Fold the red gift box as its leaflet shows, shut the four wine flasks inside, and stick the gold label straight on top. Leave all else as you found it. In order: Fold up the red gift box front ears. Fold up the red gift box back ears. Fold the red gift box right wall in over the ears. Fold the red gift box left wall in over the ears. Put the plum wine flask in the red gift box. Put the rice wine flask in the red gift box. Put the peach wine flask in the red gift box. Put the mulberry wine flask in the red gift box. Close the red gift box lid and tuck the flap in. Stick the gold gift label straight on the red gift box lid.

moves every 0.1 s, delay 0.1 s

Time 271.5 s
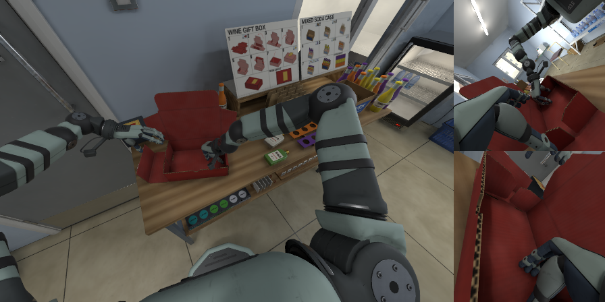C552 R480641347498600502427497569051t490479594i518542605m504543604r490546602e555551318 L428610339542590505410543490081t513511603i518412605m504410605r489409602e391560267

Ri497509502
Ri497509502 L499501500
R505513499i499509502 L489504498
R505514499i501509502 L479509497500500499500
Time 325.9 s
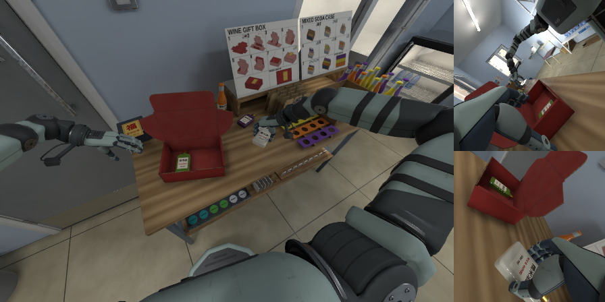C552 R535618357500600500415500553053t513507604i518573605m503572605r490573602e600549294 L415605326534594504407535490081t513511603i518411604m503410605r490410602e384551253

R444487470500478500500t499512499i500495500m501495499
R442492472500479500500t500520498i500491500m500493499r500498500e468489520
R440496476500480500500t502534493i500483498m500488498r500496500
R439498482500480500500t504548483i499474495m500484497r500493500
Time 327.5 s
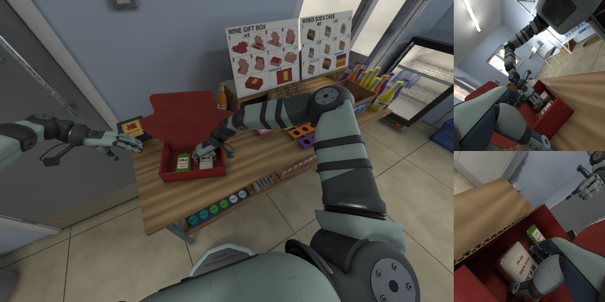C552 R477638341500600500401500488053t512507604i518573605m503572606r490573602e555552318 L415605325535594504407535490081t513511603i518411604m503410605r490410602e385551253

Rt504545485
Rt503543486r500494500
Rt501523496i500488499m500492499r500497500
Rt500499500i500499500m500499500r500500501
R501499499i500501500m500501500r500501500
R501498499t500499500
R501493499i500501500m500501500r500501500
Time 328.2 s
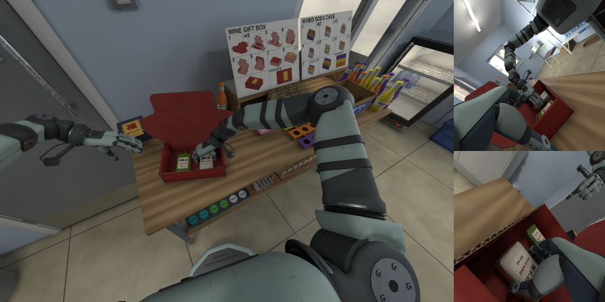C552 R477638341500600500401500488055t512506604i518573605m503573606r490573602e555552318 L415605326535594504407535490081t513511603i518411604m503410605r490410602e385551253

R501485499t499500500i500501500m500501500r500502500
R502472499t500496500i500505500m500505500r500505500
R503457499500501500500t500492500i500508500m500508500r500508500
R511453500500504500500t501490500i500509500m500510500r500510500
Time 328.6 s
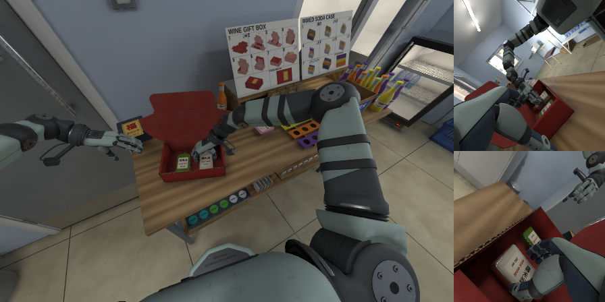C552 R477634341500600500401500488057t512505604i518575605m503574606r490575602e556549317 L415605325535594504407535490081t513511603i518411604m503410605r490410602e385550253

R525459502500508500500t501491500i500508500m500508500r500508500
R541471504500514500500i500504500r500504500e541488484
R555483506500519500500i500501500
R563493509500522500500
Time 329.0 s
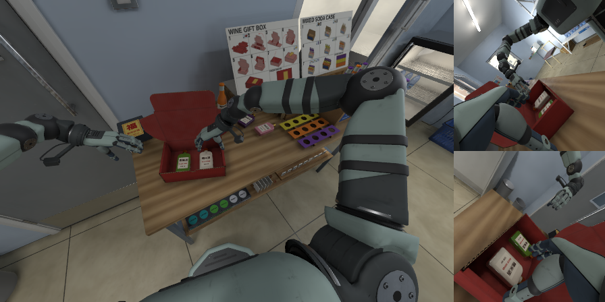C552 R487615342500600500400500500081t513493604i518586605m503586606r490586602e568540310 L415605325535594504407535490081t513511603i518411604m503410605r490410602e385551253

R564497513500524500500
R561499518500524500500
R558501524500524500500
R553504532500524500500e524514489
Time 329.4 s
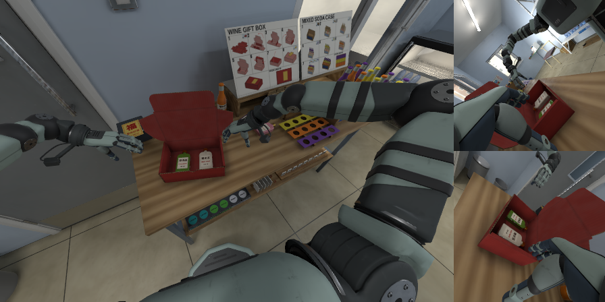C552 R512613347500600500406500533081t513493604i518586605m503586606r490586602e588541300 L415605326535594504407535490081t513511603i518411604m503410605r490410602e384551253

R546507539500523500500
R539510546500523500500
R532511552500524500500
R528512555500524499500
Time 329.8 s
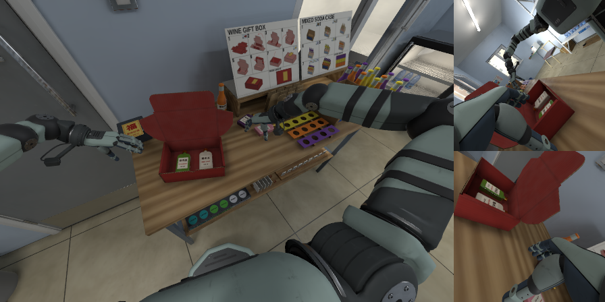C552 R532617363499600500422499563081t513493604i518586605m503586606r490586602e595546298 L415605326534594504407535490081t513511603i518411604m503410605r490410602e384551254

R527512556500523499500
R524514552501521500500
R519520542501518500500
R513518528501512500500
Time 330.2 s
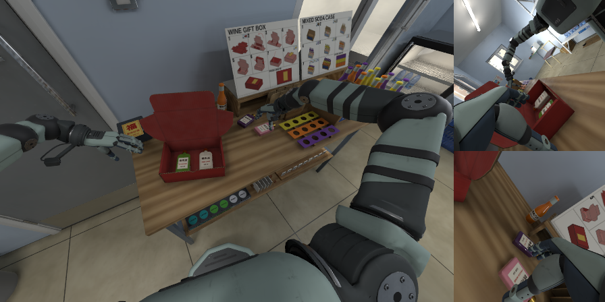C552 R544623386500600499447501585081t513493604i518586605m503586606r490586602e587549306 L415605326534594504407535490081t513511603i518411604m503410605r490410602e385551253

R505509512
R500501501501501500500
hold
hold
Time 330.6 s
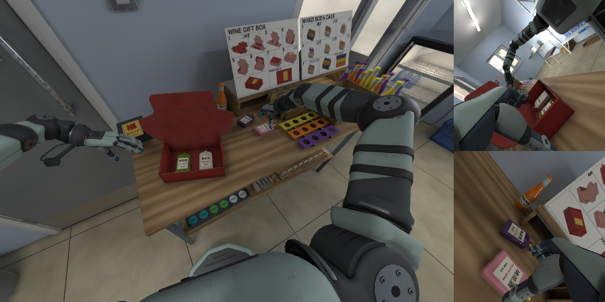C552 R548628393500600500457500590081t513493604i518586605m503586606r490586602e582553309 L415605325534594504407535490081t513511603i518411604m503410605r490410602e384551253

hold
R499509498
R499518497
R500522497
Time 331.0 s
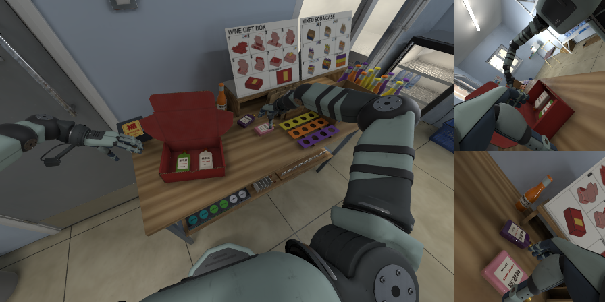C552 R548628393500600500457500590081t513493604i518586605m503586606r490586602e582553310 L415605325535594504407535490081t513511603i518411604m503410605r490410602e384551253

R500521498
R500516498
R500510499
R500504499
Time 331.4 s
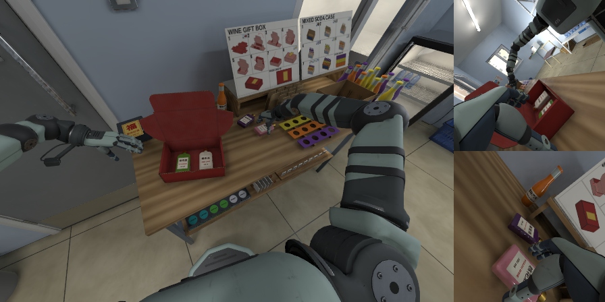C552 R548638392501600500457500590081t513493604i518586605m503586606r490586602e582557311 L415605325534594504407535490081t513511603i518411604m503410605r490410602e384551253

hold
hold
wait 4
Rt500504500i500498500m500498499r500497500
Rt500508500i500494500m500494499r500494500
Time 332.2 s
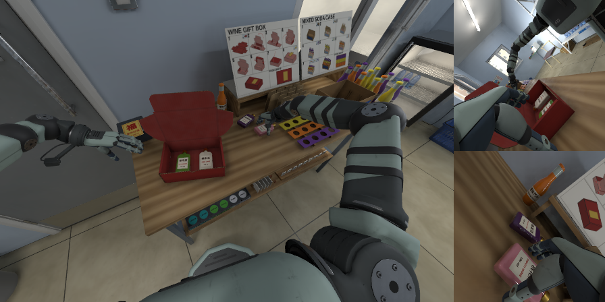C552 R548639392500600500457500590081t513493604i518586605m503586606r490586602e582558311 L415605325535594504407535490081t513511603i518411604m503410605r490410602e384551253

R501500498t500510500i500491500m500491500r500491500
Rt500511500i500490500m500490500r500490500
Rt500505500i500490500m500489500r500489500
Rt500505500i500496500m500495500r500496500
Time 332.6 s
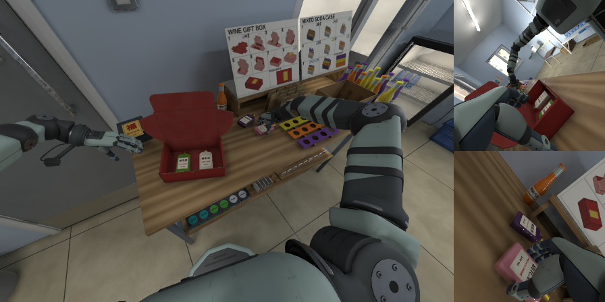C552 R548639392500600500457500590059t513504605i518575606m503576605r490575602e582558311 L415605325535594504407535490081t513511603i518411604m503410605r490410602e384551253

Rt500501500i500501500m500495500r500501500
Rt500520499i500493500r500499500
Rt502537492i499482498m501491499r500495500
Rt504549483i499473495m501486497r500493499
hold
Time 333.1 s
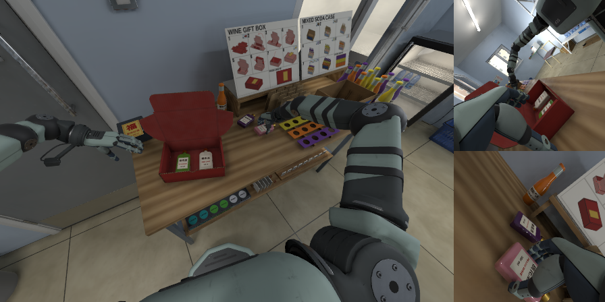C552 R548639392500600500457500590053t513507605i518572606m503573605r490573602e582558311 L415605325534594504407535490081t513511603i518411604m503410605r490410602e384551253

Ri500471494m500483497r500493499
Rt502542486i500475495m500485497
R500500499t501535491i500479497m500488498r501495500
Rt500527495i500485499m501491499r501496500
Rt499518497i500490499m501494499r500497500
Rt498513499i500493500m501495500r500498500
Rt498510500i500494500m500496500
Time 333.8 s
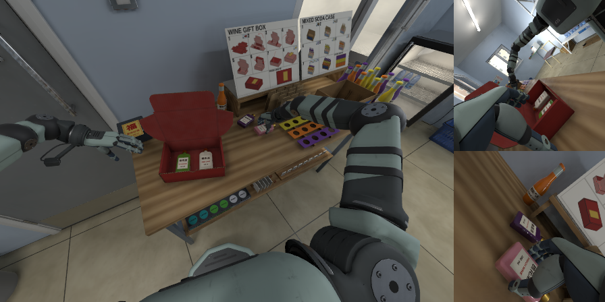C552 R548639392500600500457500590053t514507605i518573605m503573605r489573602e582558311 L415605325535594504407535490081t513511603i518411604m503410605r490410602e384551253

Rt498509500i500495500r500499500
Rt498515499i500492500m500495499r500498500
Rt500528495i500485499m501491499r500496500
Rt502543487i500475496m501486497r501494500
Rt503548482i500472494m501484496r501493500
Ri499472494
Rt502543485i499474495m500485497
R500500499t501537490i499479497m500488498r500495500
Rt500529494i500484498m500491498r500496500
Rt499520497i500489499m500493499r500497500
R500498498t499512499i500493500m500495500r500499500
R500486491500497500500t498509499i500495500m500496500e507496495
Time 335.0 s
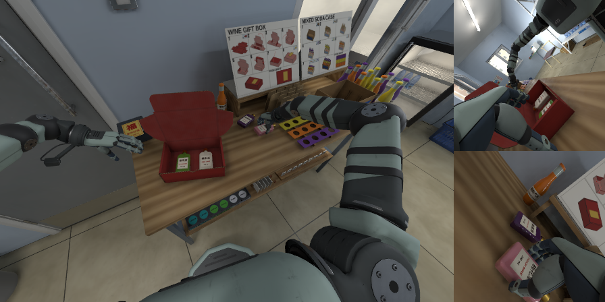C552 R548639392500600500457500590052t513508605i518572605m503573605r490573602e582558312 L415605326535594504407535490081t513511603i518411604m503410605r490410602e385551253

R498472482500492500500t499508500i500496500m500497500r500499500
R491462468501486500500t499512499i500494500m500495499
R482461454501482500500t501522498i500489500m500493499r500498500
R474466446500479500500t503536492i499480498m500488498r500495500
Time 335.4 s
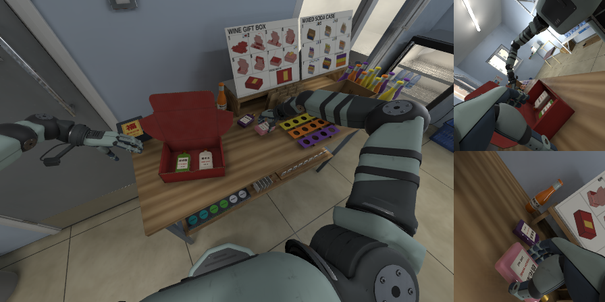C552 R546630385500600500447500585054t512506604i518572605m503573605r490573602e588553306 L415605325534594504407535490081t513511603i518411604m503410605r490410602e384550253

R469472443500476500500t505548483i499473495m500484497r500493499
R465478444499476500500i499472494
R462481448499476499500t504546484i500473495
R456484455500476499500t502540488i500477496m501486497r501494500e492490502
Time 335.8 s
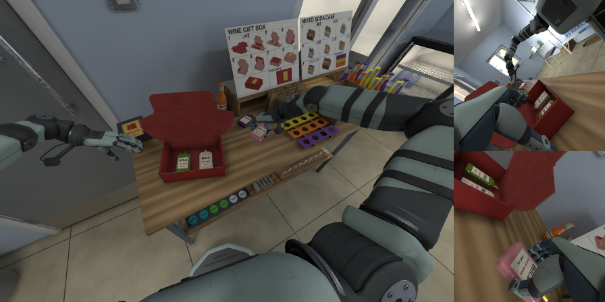C552 R533618363500600501423499564052t514508605i517572606m503572605r489572602e595547297 L415605326535594504407535490081t513511603i518411604m503410605r490410602e384551253

R450489462500476500500t500533492i500481497m501489498r501495500
R444494469499477500500t499524496i500486499m501492499r501496500
R439496475499479500500t498517498i500491500m500494499r500498500
R435497481500482500500t498513499i500493500m500496500
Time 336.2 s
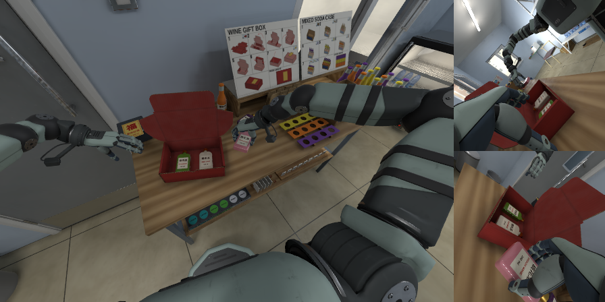C552 R513614347500600500406500534052t514507605i518572605m503572605r490572602e589542300 L415605326534594504407535490081t513511603i518411604m503410605r490410602e384551254

R433498486500484501500t498510499i500495500r500499500
R431499488500485501500t499511499
R430500489500486500500t500520498i500490500m500493499r500498500e438504519
R430500490500486500500t502535492i499481497m501489497r500496500
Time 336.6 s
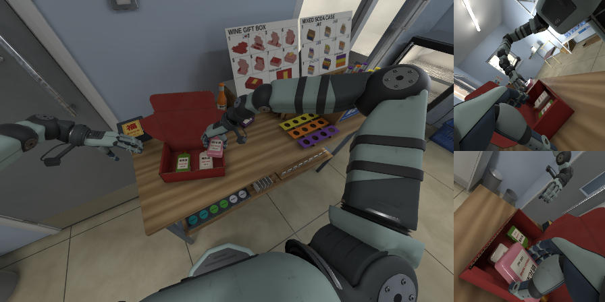C552 R485614341500600500401500510054t512506604i518572606m503573606r490573602e567538309 L415605326534594504407535490081t513511603i518411604m503410605r490410602e385551253

R433502490500487501500t504548483i499472494m501484496r500493500
R446515492500489501500
R463530494500493501500t504545485i499474495m500485497
R483538498501497501500t503539489i500478497m500488498r501495500
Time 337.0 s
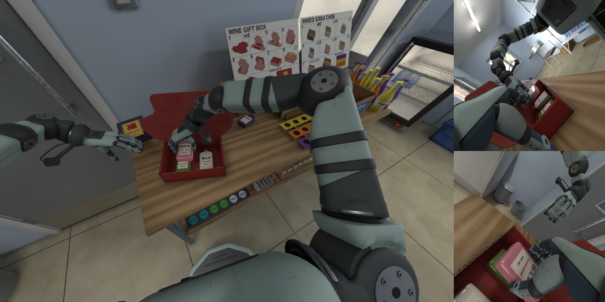C552 R458616338501600500400501491052t512508605i518571605m503572605r489572602e542542314 L415605325535594504407535490081t513511603i518411604m503410605r490410602e385551253

R497537500501499501500t502531493i500483498m500490498r501496500
R502527500t500523496i500488499m500493499r501497500
R502514499t500516498i500491499m500495499r500498500
R501505499t499513499i500494500m500496500r500499500
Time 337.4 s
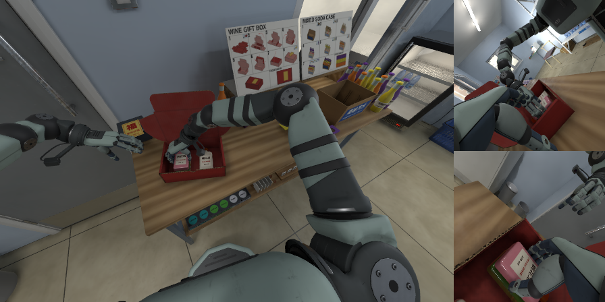C552 R453631338500600500401500488053t513507605i518572605m503572605r490572603e535551316 L415605325535594504407535490081t513511603i518411604m503410605r490410602e385550253

Rt499510500i500495500
Rt499510500
Rt500517499i500492500m501495500
Rm500495499
Rt500506500i500497500m500498500
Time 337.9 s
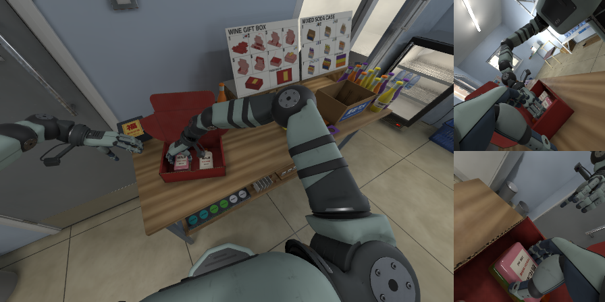C552 R453632338500600500401500488054t513506605i518572605m503572605r490573603e535551317 L415605326535594504407535490081t513511603i518411604m503410605r490410602e385551253

R502500499t500499500i500501500m499500500r500501500
R502499499t500499500m500501500
R502496499t500499500i500501500m500501500r500502500
R502485499t500499500i500501500m500501500
R503472499t500497500i500503500m500503500r500503500
R512461500501501500500t500494500i500507500m500507500r500506500e516481495
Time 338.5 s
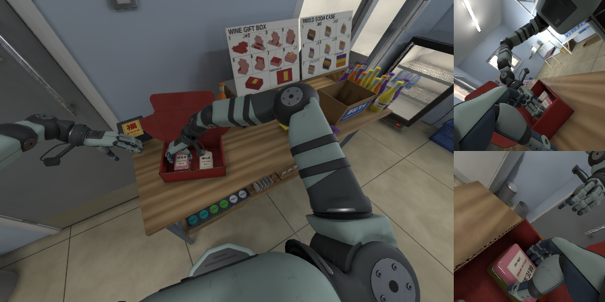C552 R453628338500600500401500488058t513504605i518574605m503574605r490574603e536550316 L415605325535594504407535490081t513511603i518411604m503410605r490410602e385551253

R525459502503503501500t500491500i500509500m500509500r500510500
R545471504505506503500t500491500i500509500m501509500r500509500
R561487506507509504500
R570495507507510504500
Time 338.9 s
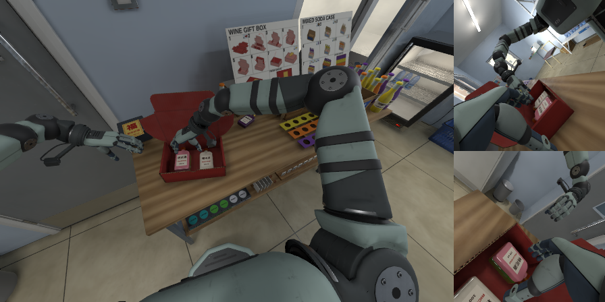C552 R466615339498600506400498495078t513494604i518585605m503584605r490585603e549541314 L415605326535594504407535490081t513511603i518411604m503410605r490410602e385551253

R570496507507509503500
R570496507507510503500e566505479
R569497509507511503500e565512475
R568499514506513502500
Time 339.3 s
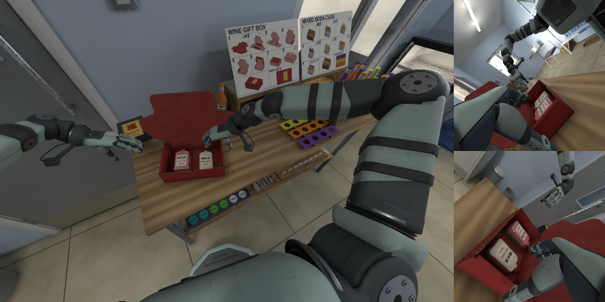C552 R495614342494598517401492509081t513493604i518586605m504585605r490586603e577539306 L415605325535594504407535490081t513511603i518411604m503410605r490410602e385551253

R564501520504516501500
R555503531502518501500
R544505541501519500500
R527507553500519499500
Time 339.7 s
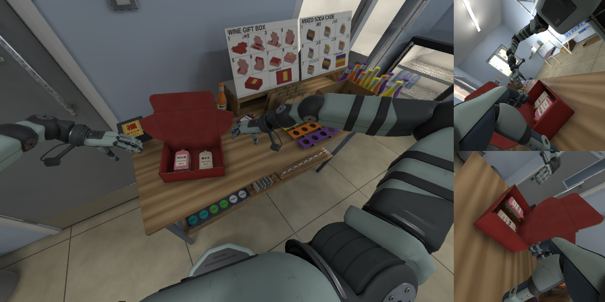C552 R519615353496597523406489531081t513493604i518586605m504585605r490586603e597546296 L415605326534594504407535490081t513511603i518411604m503410605r490410602e384551254

R512509561500517499500
R502510566500515500500e464505532
R499510568500515500500e459511533
R498510567501515500500
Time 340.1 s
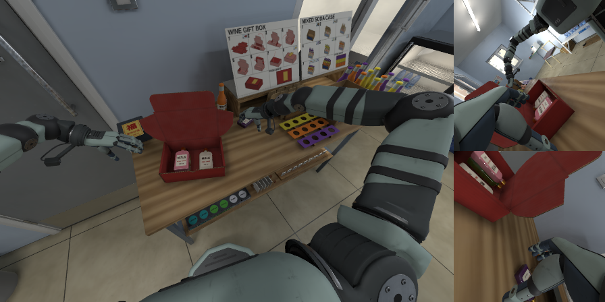C552 R526618375502597523414490551081t513493604i518586605m504585605r490586603e589547303 L415605326534594504407535490081t513511603i518411604m503410605r490410602e385551254

R498511565501515501500
R497515557501513501500
R498519544501510500500
R498513524501505500500
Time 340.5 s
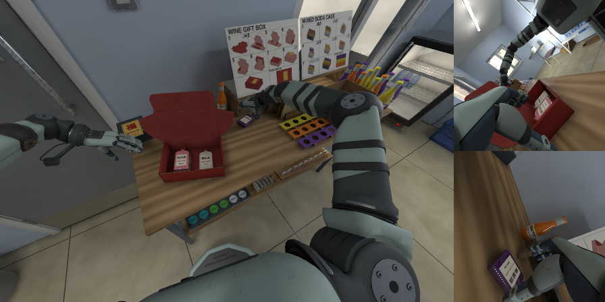C552 R527625405508597521428490569081t513493604i518586605m504585605r490586603e570554315 L415605325534594504407535490081t513511603i518411604m503410605r490410602e385550253

R498505507
hold
Rr500501499
hold
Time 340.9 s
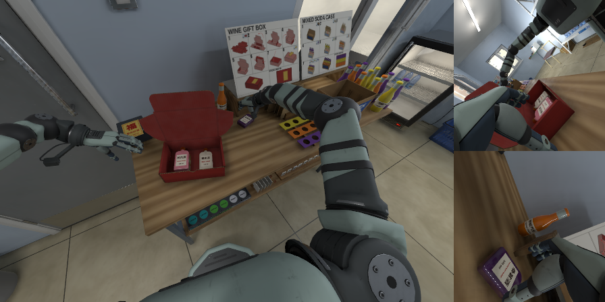C552 R526627409508597522430490571081t513493604i518586605m504585605r490585603e564559319 L415605325534594504407535490081t513511603i518411604m503410605r490410602e384550253

hold
hold
R499499500
Rr500502500
Rr499503500
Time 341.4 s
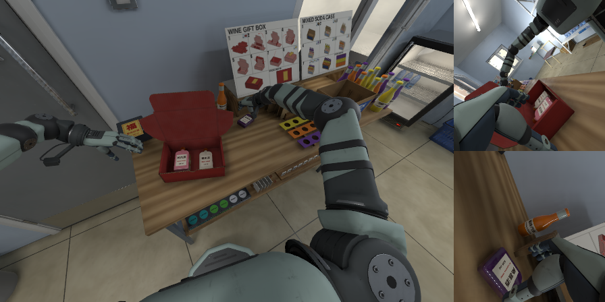C552 R526627409508597522430490571081t513493604i518586605m504585605r490584602e564559319 L415605325535594504407535490081t513511603i518411604m503410605r490410602e385551253

Rm499501500
Rr499503499
R501501497500499500500t500502501i500498500m500499500r500500499
R503504493501496501500t500508502
R503509491501496501500t500517503i500494502m500496500
R502513495t501526501i499489502m500493500
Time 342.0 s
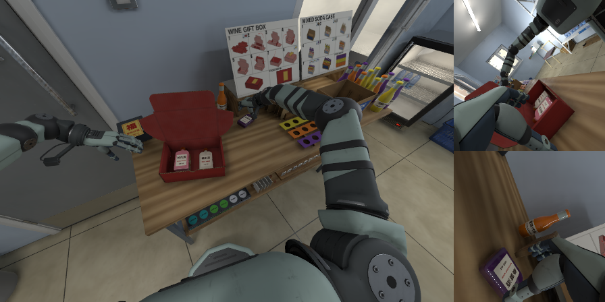C552 R526628408507597523428489569077t513495605i518584606m503584606r490585602e566560318 L415605325535594504407535490081t513511603i518411604m503410605r490410602e385551253

R500517498t500495499i500501500m500501500
R498518500
R499515500
R500510499
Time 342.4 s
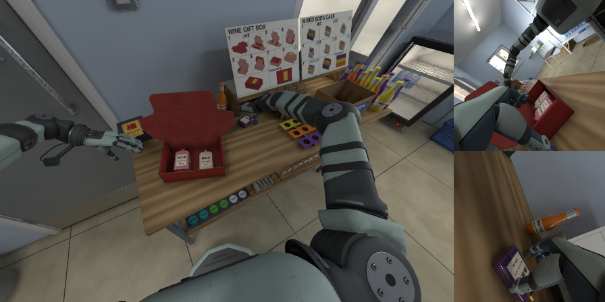C552 R526635407506597523427488568068t513502606i518581606m503583606r490585602e566563319 L415605325535594504407535490081t513511603i518411604m503410605r490410602e385551253

R501506498
hold
hold
hold
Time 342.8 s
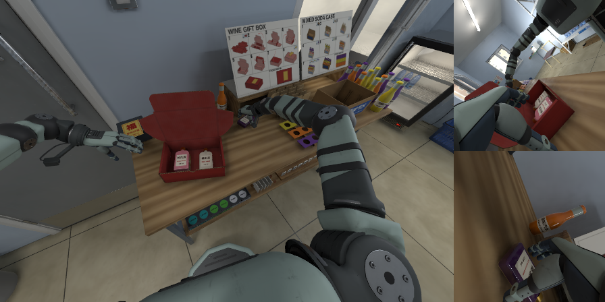C552 R526638407506597523427488568077t513495605i518584606m503584606r490585602e565565319 L415605325535594504407535490081t513511603i518411604m503410605r490410602e385550253

hold
hold
R501498499
R502498498
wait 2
R500499499
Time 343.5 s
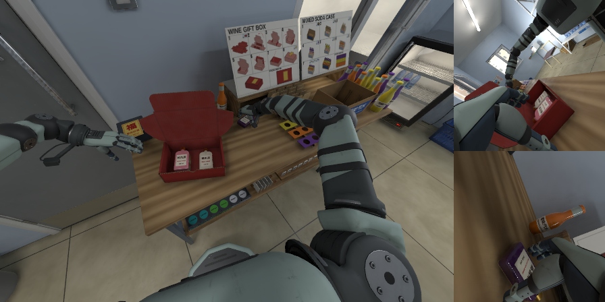C552 R526638407506597524427488568077t513495605i518584606m503584606r490585602e566565319 L415605325535594504407535490081t513511603i518411604m503410605r490410602e385551253

Rm500499500r500497500
Rt500504500i500497500m500495500r500494500
R500500499t500507500i500493500m500492500r500491500
R499500500t500510500i500491500m500490500r500490500
Rt500509499i500491499m500489499r500494500
Rt500508499i500492499m500495499r500494500
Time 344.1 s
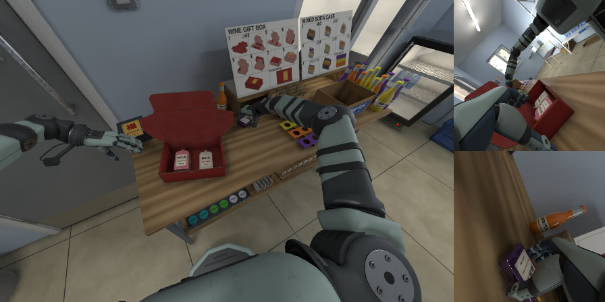C552 R526638407506597523427488568060t513503605i518576606m503575606r490574602e565565319 L415605325535594504407535490081t513511603i518411604m503410605r490410602e385551253

R500500499t500499500i500502500m500501500
Rt501516499i500494500m500496500
R499500499t502535494i499483499m500490499
Rt504547485i499473496m500484497
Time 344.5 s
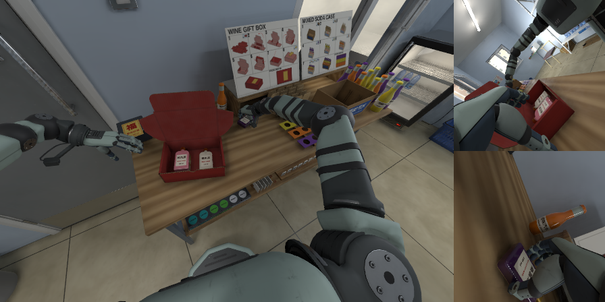C552 R526638408506597523427488568054t513507605i518573606m503573605r490570602e565565319 L415605325535594504407535490081t513511603i518411604m503410605r490410602e385551253

Rt504545486
Rt504546484i500470494m501481496r500497500
Rt504543485i500471494r500496500
R500498498500499501500t503537490i500477497m501485498
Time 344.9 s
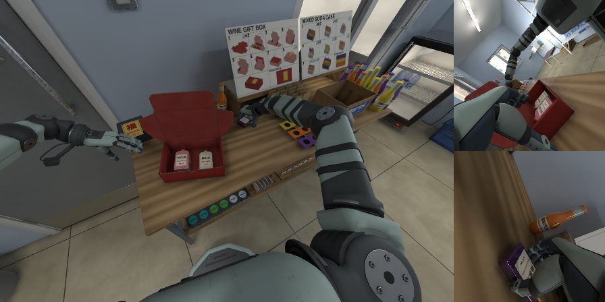C552 R526638408506597523427488568052t513509605i518573606m503573605r490569602e564566320 L415605325535594504407535490081t513511603i518411604m503410605r490410602e385551253

R500487492500497501500t502529494i499482498m500487498r500496500
R500474482500495500500t501520497i499487499m500490499
R501465467501492500500t501512499i499492500m500493500e529470485
R501464451501489500500t500508499i499493500m500496500r500499500e538470479
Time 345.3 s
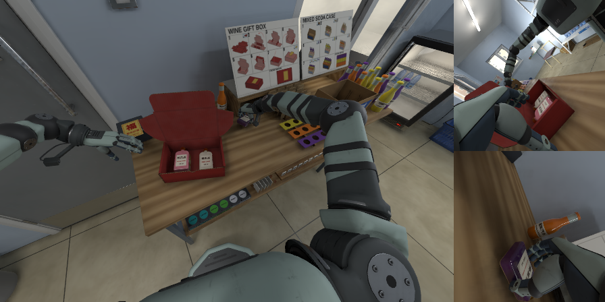C552 R525632402505597523424488564052t513508605i518574606m503571605r490566602e568561317 L415605325535594504407535490081t513511603i518411604m503410605r490410602e385550252

R501470441500488500500t500506500i499495500m500497500e541474474
R501477436500487500500t500508500i500492500e540481472
R501481434500487500500t500518498i500487499m500495499r500499500e538488471
R500482434499487500500t502532493i500480497m500492498r500498500e535492470
